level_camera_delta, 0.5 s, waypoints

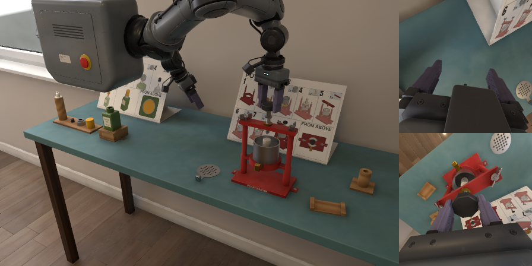R 210 406 985, 0 100 0, -62 0 79, 49. L -26 540 1365, 46 89 6, 31 -9 -94, 94. Base. Camera 1549, -1 45 89, 100 2 0

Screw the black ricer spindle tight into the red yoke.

R500502498499603501511 L500500499 B500500500
